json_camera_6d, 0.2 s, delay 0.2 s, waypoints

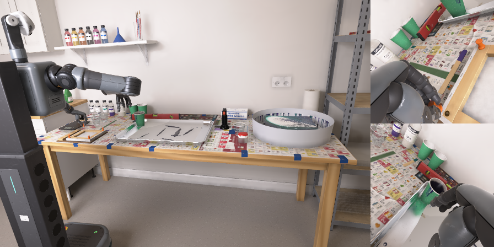R -440 -109 1621, 4 95 32, 16 -32 93, 96, tips 17 -13 122, 29 104 124, 6 107 125, -18 107 121. L -808 4 1827, 10 93 37, -70 33 -63, 3, tips 16 -38 122, 24 -57 125, 6 -57 125, -13 -42 57. Base. Camera 603, -6 -95 -31
{"right": {"position": [-0.440, -0.109, 1.621], "rotation": [-0.986, -0.017, 0.164, 0.161, -0.318, 0.934], "gripper": 0.096, "thumb": [0.017, -0.013, 0.122], "index": [0.029, 0.104, 0.124], "middle": [0.006, 0.107, 0.125], "ring": [-0.018, 0.107, 0.121]}, "left": {"position": [-0.808, 0.004, 1.827], "rotation": [0.703, 0.193, -0.685, -0.704, 0.327, -0.630], "gripper": 0.003, "thumb": [0.016, -0.038, 0.122], "index": [0.024, -0.057, 0.125], "middle": [0.006, -0.057, 0.125], "ring": [-0.013, -0.042, 0.057]}, "base": [0.000, 0.000, 0.000]}

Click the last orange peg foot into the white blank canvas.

{"right": {"position": [-0.440, -0.110, 1.621], "rotation": [-0.987, -0.015, 0.161, 0.157, -0.320, 0.934], "gripper": 0.096, "thumb": [0.017, -0.013, 0.122], "index": [0.029, 0.106, 0.124], "middle": [0.006, 0.107, 0.125], "ring": [-0.018, 0.107, 0.121]}, "left": {"position": [-0.808, 0.006, 1.828], "rotation": [0.705, 0.195, -0.682, -0.702, 0.326, -0.632], "gripper": 0.000, "thumb": [0.024, -0.082, 0.093], "index": [0.022, -0.030, 0.110], "middle": [0.006, -0.031, 0.108], "ring": [-0.013, -0.042, 0.057]}, "base": [0.000, 0.000, 0.000]}
